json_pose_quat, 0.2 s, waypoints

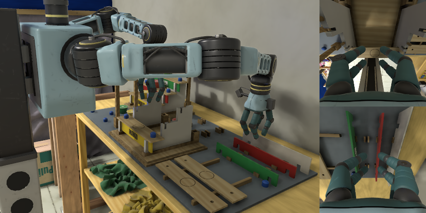R 579 -315 114, 4 0 -100, 100 3 4, 22, tips 18 -19 131, 19 19 131, -19 19 131, -19 -19 131. L 356 -16 185, -5 0 -100, -1 -100 0, 30, tips 19 23 131, 19 -23 131, -19 -23 131, -19 23 131. Base. Camera -164 -862 477, 53 79 -31, 84 -55 3
{"right": {"position": [0.579, -0.315, 0.114], "rotation": [0.015, 0.696, 0.718, 0.016], "gripper": 0.022, "thumb": [0.018, -0.019, 0.131], "index": [0.019, 0.019, 0.131], "middle": [-0.019, 0.019, 0.131], "ring": [-0.019, -0.019, 0.131]}, "left": {"position": [0.356, -0.016, 0.185], "rotation": [0.001, 1.000, -0.005, -0.027], "gripper": 0.030, "thumb": [0.019, 0.023, 0.131], "index": [0.019, -0.023, 0.131], "middle": [-0.019, -0.023, 0.131], "ring": [-0.019, 0.023, 0.131]}, "base": [0.000, 0.000, 0.000]}

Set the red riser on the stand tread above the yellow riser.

{"right": {"position": [0.601, -0.336, 0.077], "rotation": [0.028, 0.708, 0.706, 0.019], "gripper": 0.023, "thumb": [0.018, -0.019, 0.132], "index": [0.019, 0.020, 0.131], "middle": [-0.019, 0.020, 0.131]}, "left": {"position": [0.394, 0.042, 0.204], "rotation": [-0.001, 1.000, -0.005, -0.014]}}
